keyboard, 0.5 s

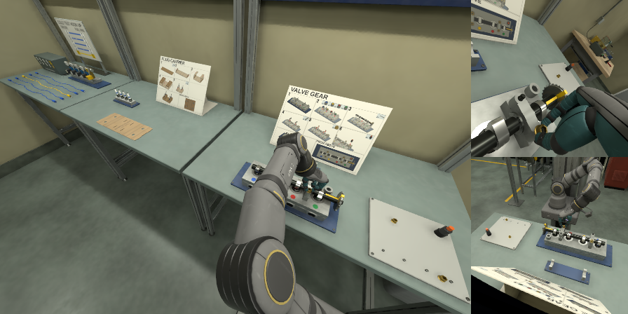R 256 490 333, 0 100 0, 98 0 -19, 4, tips 11 27 104, 14 49 105, 5 38 53. Base. Camera 596, 0 71 70, 100 0 0

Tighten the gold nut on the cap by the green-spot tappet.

> d1 r2 q55 z8 thumb -1 -7 0 index -1 8 0 middle 0 -1 4
